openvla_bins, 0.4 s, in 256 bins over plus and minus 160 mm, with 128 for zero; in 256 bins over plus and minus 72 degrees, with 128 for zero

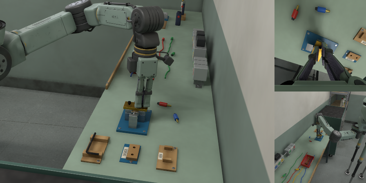R 13 27 1013, -6 90 44, 26 44 -86, 8. Base. Camera 543, 6 -90 -44

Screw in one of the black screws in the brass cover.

128 127 130 126 169 148 12 128 128 128
